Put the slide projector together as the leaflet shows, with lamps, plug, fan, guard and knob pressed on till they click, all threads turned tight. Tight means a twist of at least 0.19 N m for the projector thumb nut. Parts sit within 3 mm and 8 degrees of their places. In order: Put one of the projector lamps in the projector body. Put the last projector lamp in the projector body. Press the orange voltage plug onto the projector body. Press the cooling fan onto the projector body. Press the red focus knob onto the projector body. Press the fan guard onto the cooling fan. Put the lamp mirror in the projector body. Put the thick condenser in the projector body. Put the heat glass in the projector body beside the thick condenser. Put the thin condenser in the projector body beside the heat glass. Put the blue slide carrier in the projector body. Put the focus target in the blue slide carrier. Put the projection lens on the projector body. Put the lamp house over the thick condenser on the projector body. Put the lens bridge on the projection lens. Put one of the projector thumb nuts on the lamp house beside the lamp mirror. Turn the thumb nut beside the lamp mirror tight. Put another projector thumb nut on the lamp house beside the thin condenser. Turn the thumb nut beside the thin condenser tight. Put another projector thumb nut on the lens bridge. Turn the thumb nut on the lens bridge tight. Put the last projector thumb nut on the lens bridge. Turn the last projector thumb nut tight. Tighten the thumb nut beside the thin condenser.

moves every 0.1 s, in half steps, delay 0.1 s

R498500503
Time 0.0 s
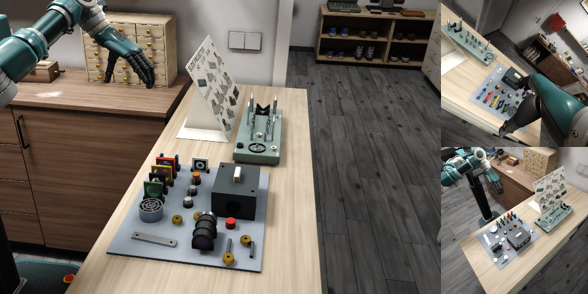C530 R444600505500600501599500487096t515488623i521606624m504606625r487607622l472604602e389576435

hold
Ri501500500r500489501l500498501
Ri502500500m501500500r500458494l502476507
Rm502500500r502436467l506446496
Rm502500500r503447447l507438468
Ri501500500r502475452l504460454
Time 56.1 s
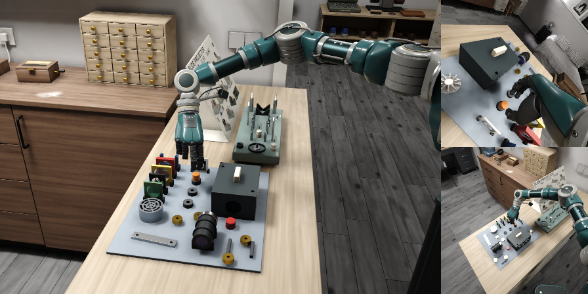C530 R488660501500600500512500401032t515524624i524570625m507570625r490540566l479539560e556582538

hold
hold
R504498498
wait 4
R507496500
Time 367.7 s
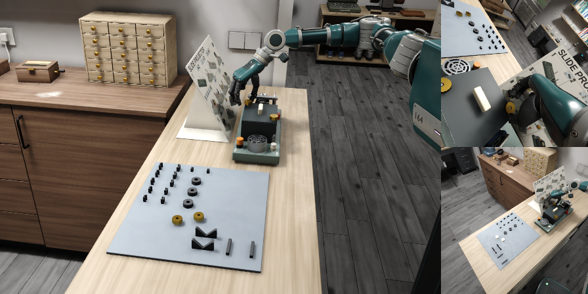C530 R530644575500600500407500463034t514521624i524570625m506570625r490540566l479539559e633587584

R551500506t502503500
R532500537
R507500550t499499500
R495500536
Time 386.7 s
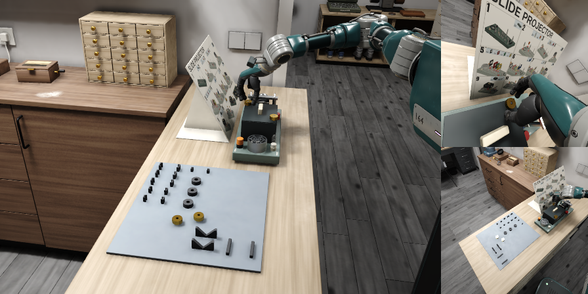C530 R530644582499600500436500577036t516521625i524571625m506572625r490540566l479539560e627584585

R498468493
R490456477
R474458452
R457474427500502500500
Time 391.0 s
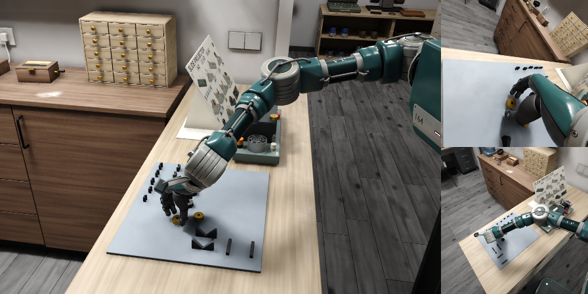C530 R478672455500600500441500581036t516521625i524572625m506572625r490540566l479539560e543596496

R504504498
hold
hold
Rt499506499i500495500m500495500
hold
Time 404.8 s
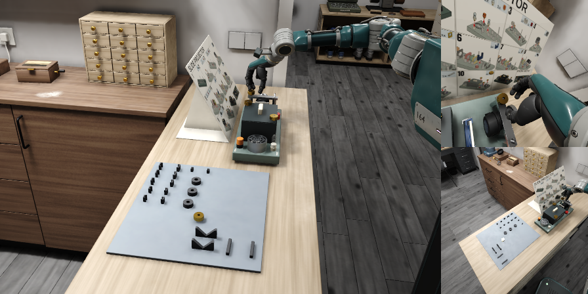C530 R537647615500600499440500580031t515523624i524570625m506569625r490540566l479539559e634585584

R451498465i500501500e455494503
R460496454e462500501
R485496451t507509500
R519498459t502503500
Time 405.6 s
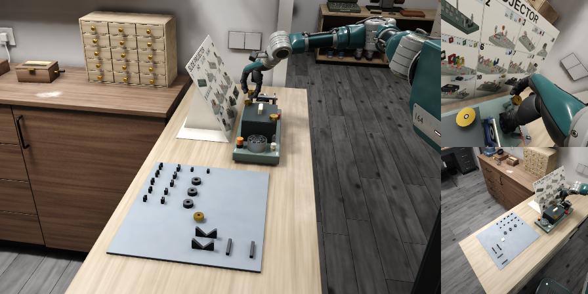C530 R537647607499600500439500579038t515524624i525574626m507578626r490540566l479539559e636587584

R523502545i499496499m499489498
R486500535i499492499m500497500
R456498512i500498500
R445498486m500502500
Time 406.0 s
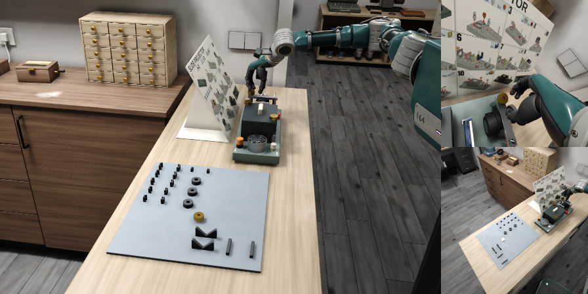C530 R537647615500600499440500580031t515524624i524569625m506569625r490540566l479539559e634586584

R451498465
R458496453m500501500
R483496449t508508500
R517500458t503503500e518508499
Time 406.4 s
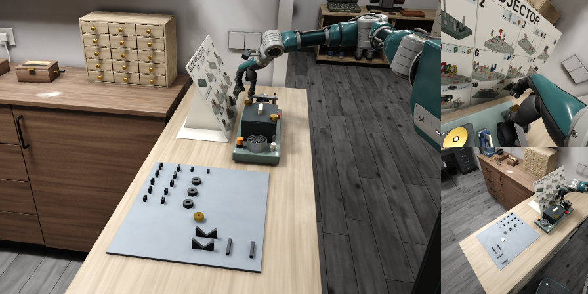C530 R529647607500600500440500580032t515523624i524570625m506570625r490540566l479539559e627584584

R547500485t501501500e542516497
R557498511t499499500
R556500533
R552504547m498492498
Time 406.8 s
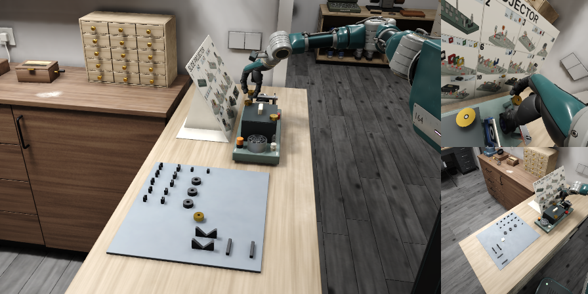C530 R538647609499600500439500580037t515523625i526576626m507575626r490540566l479539559e636587584

R523502545m498490498
R486498535i498493499m500497499
R454496510m500499500
R447498484i500500499m500501500
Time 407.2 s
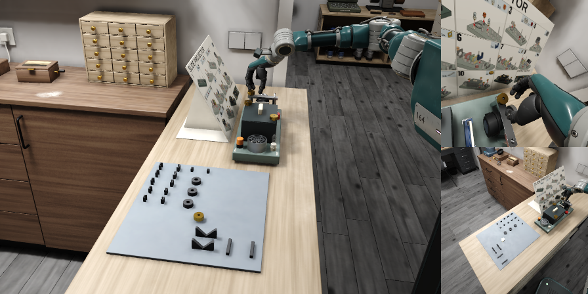C530 R537647615500600499440500580032t515523625i524570625m506569625r490540566l479539559e634586584

R451498465i500501500
R460496454t505505500i500501500m500501500
R486498452t507509499
R519500459t502504499e521510499
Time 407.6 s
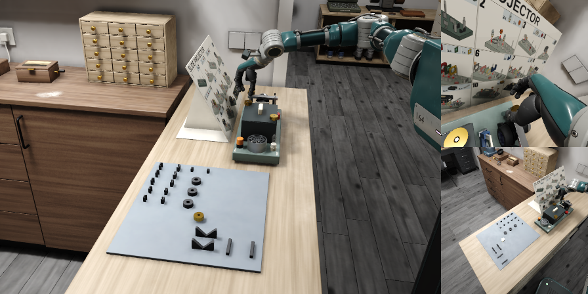C530 R530647606500600500440500580032t516524624i524571625m506570625r490540566l479539559e627584584

R545498484t500501500
R554498506t499499500
R539500512
Rm498492498
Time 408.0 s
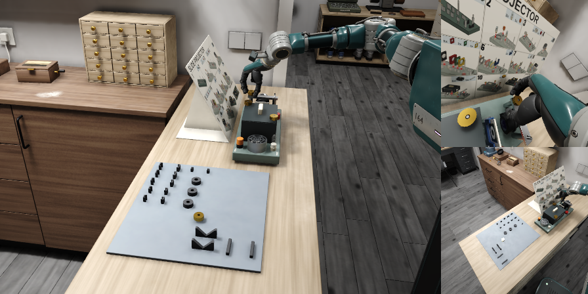C530 R536647606499600500440499580037t515524624i524571625m508580627r490540566l479539559e635586584

Rm498487498
Rm499486497
Ri499497500m499484497
Ri499496500m499483496
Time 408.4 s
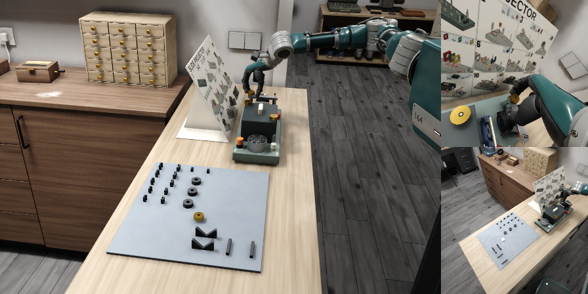C530 R537647607499600500440499580038t515524624i524573626m506579627r490540566l479539559e636586584

R516502505m499481495
R535502524i499495499m500480494
R535502537i499493499m500481494
R505500539i498490498m500491497
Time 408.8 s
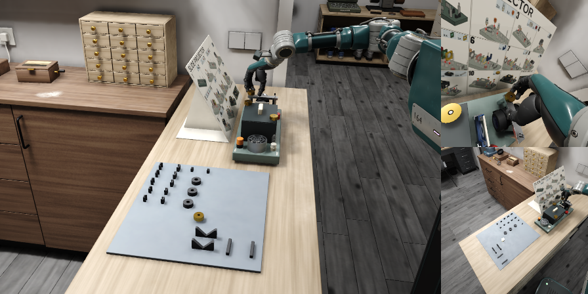C530 R541647612500600500440500580028t515524624i524572626m506560622r490540566l479539559e639587583

R471498525i499494499m500507503
R450500502i500501500m500511504
R449500478m501510503
R454498462i501503500
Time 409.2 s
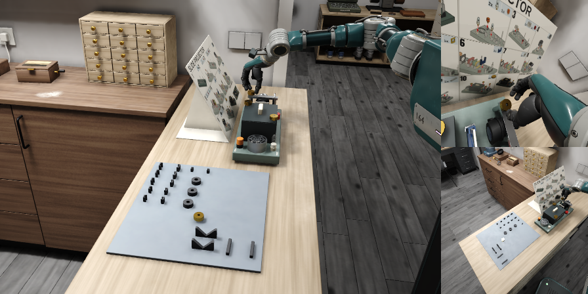C530 R534647613500600499440501580035t509518624i523568625m506568625r490540566l479539559e631585584

R466498452t507506500i500502500
R496498452t506507500m500501500
R531498466t501502500e530516497
R552498494e548520496
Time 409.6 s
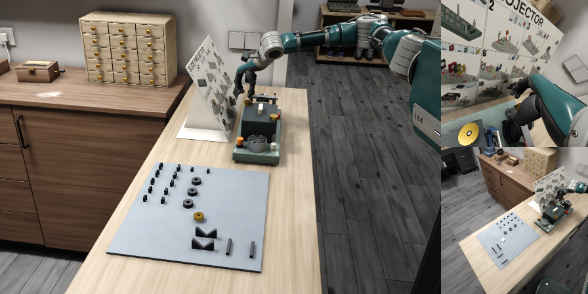C530 R531647604500600500440500580031t516524624i523570625m507570625r490540566l479539559e630585584

R557500521t499499500e549516495
R557504541e546506495
R542502547m498490498e528504496
R510500543i499494500m499492499
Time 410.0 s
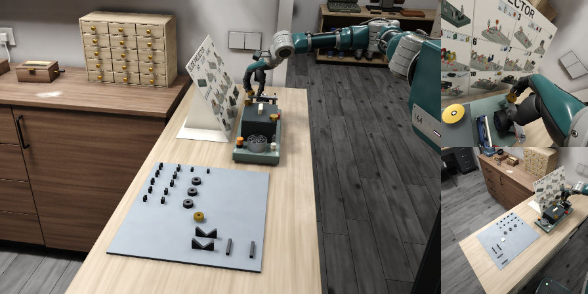C530 R541647612500600500440500580034t515523624i524574625m507571625r490540566l479539559e639588583

R471496525i500496500m500498500
R450500500i500499500m500501500
R447500477
R455498460
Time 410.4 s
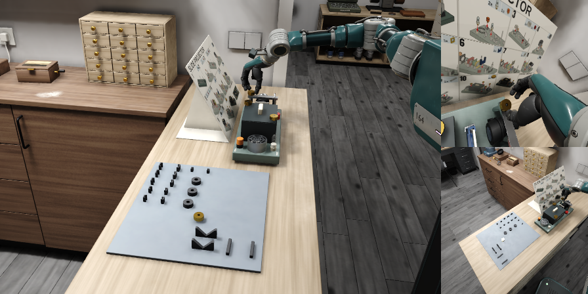C530 R533647612500600499440501580039t510516625i524570625m506570625r490540566l479539559e631585584

R468496453t506507500
R498498453t504507499
R530498467t501502500
R552498494
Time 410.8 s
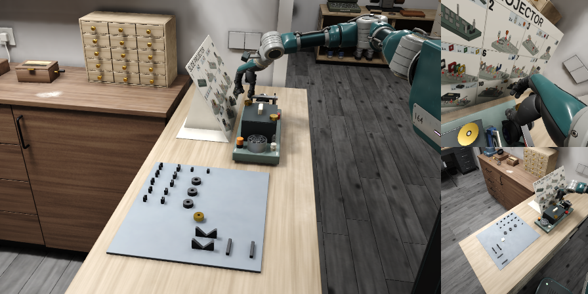C530 R533647604500600500440500580031t516524624i524570625m506571625r490540566l479539559e630585584

R558500519e552518494
R557502541
R540502546m498489498
R510502543m499492499
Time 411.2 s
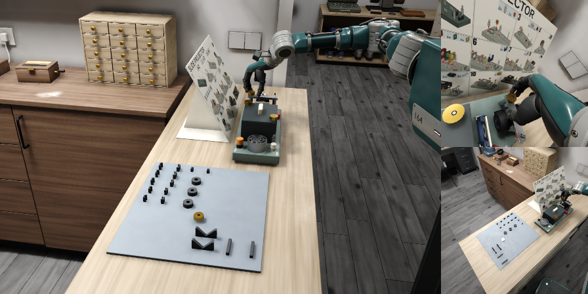C530 R541647613500600499440500580032t515524624i524572625m506570625r490540566l479539559e639587583

R472498527i499496500m500498500
R449498501i500499500m500501500
R447498477
R453498459t502501500m500501500
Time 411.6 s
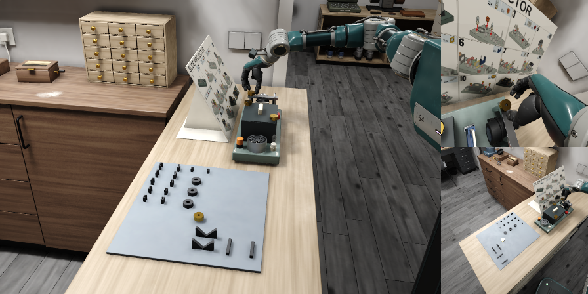C530 R533647613500600499440501580039t509516625i524570625m506570625r490540566l479539559e631585584

R468496450t507506500
R496498452t505507499
R530498467t501502500
R552498494e548518496
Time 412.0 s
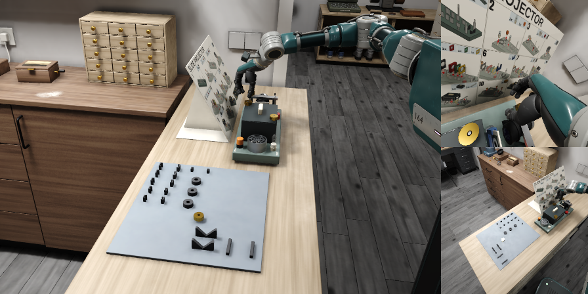C530 R531647604500600500440500580031t516524624i524570625m506570625r490540566l479539559e629585584

R559500522t499499500
R558502542
R542502547m498490498
R510502543m499493499
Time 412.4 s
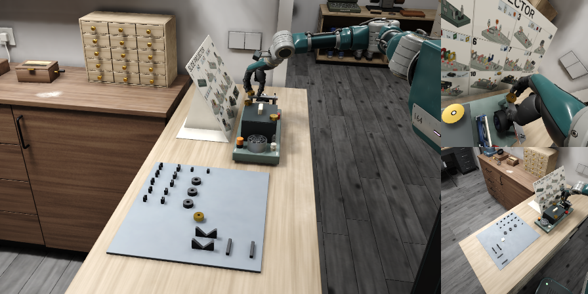C530 R541647613500600499440500580033t515523624i524572626m506570625r490540566l479539559e639587583

R471498525m500499500
R450498500
R447498477
R455498460m500501500
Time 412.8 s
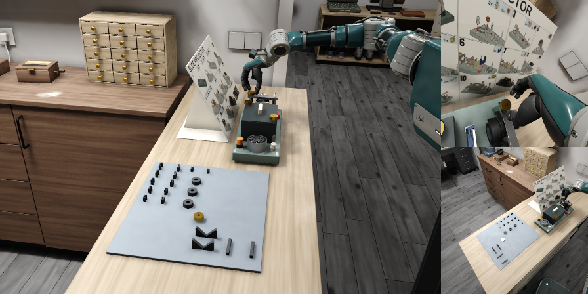C530 R534647613500600499440501580038t509517624i524570625m506570625r490540566l479539559e631585584

R468496453t506507500
R498498453t505507500
R530500467t501502500
R552500494e548516496
